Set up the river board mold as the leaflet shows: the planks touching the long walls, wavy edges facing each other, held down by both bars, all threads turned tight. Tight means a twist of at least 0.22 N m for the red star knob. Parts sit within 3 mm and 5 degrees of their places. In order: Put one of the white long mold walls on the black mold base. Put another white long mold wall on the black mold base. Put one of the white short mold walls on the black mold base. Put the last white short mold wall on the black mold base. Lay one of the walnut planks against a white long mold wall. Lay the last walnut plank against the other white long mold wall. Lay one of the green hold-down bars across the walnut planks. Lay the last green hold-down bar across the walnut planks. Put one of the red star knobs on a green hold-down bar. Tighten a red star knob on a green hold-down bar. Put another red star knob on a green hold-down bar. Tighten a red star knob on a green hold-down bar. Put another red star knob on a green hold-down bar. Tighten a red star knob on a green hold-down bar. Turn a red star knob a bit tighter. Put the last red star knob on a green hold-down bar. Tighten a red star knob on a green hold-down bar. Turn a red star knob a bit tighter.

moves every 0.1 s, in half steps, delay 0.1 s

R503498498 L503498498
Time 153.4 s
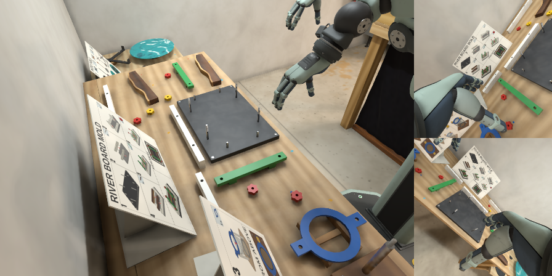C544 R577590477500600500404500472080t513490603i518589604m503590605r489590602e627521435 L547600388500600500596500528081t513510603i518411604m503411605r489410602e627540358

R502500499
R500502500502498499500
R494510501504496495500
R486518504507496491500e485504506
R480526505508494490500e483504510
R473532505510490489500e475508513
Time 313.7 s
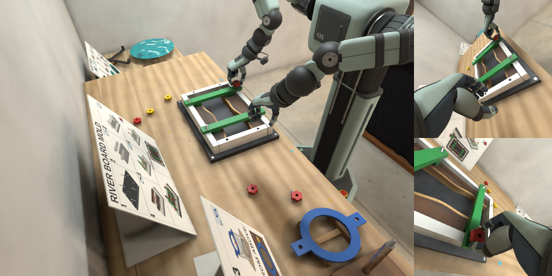C544 R519648487500600500400500498015t514520605i514557605m505538553r491536547e536549524 L533629402500600500568500426033t513484605i518438606m503438605r489437602e615560375

R498506504
R499500503
R499498505i500490497
hold
hold
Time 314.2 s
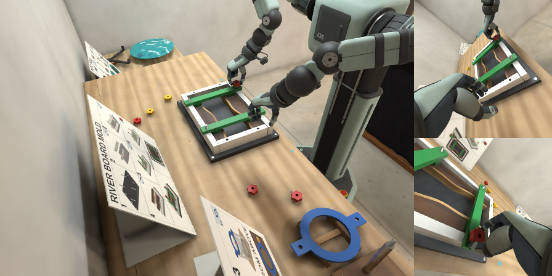C544 R519648487500600500400500498015t514519605i513556605m505538553r491536547e536549524 L533629402500600500568500426033t513484605i518438606m503438605r489437602e615560375

hold
hold
R500500504
R500500504500500500500
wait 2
Rt501513497i502491498
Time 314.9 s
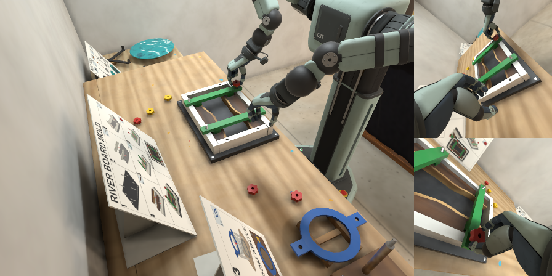C544 R519648487500600500400500498016t514519605i513557605m505538553r491536547e536549524 L533629402500600500567500426033t513484605i518438606m503438605r489437602e615560375

Rt500506499i501496499
Rt500499500i499500500
Ri499501500
hold
Rt499500500i500501500
Rt500499500i500502500
Rt499495499i500506500m500500501r500499501
Rm500499505r500499504
R503498501t499498499m500500505r500498505
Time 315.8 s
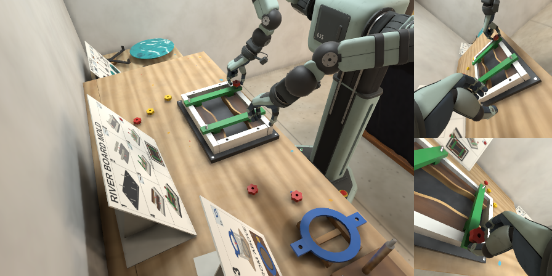C544 R519648487500600500400500498022t514514605i512561605m505538553r492535547e536549524 L533629402500600500567500426033t513484605i518438606m503438605r489437602e615560375

Rt499501500m500500505r500498505
R505496501t499499500i500503500m500500505r500499505
R511494503t500501500i501501500
R520496514t500497500i501504500
R527498526t500499500i500501500m500500501
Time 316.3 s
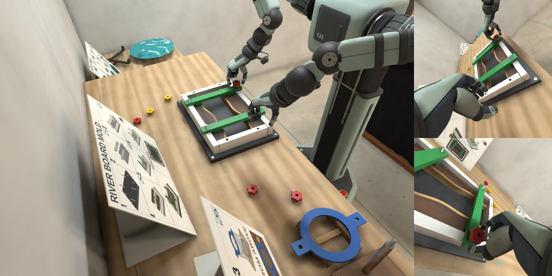C544 R520647487500600500400500498025t513513604i513565605m505537561r492533555e537547524 L533629402500600500567500426033t513484605i518438606m503438605r489437602e615560375

R538498524t500496500i500504500
R549500513502500499500t500499500i499500500
R548500495t500495500i500504500
R540500477t500498500i501500500
R519500465t500495500i502502500
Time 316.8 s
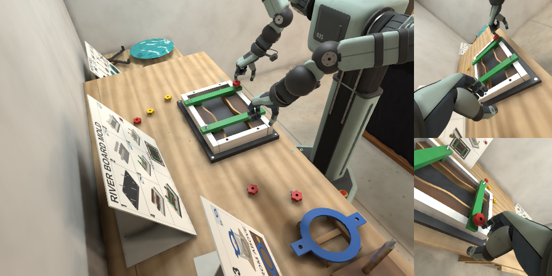C544 R530647491500600501400500498033t513509604i511573605m505537562r492533555e541545516 L533628402500600500567500426033t513484605i518438606m503438605r489437602e615560375

R494500459
R472500468i503506500
R455502487i502510500
R452502512i501513500e473512541
R460502535i499514500
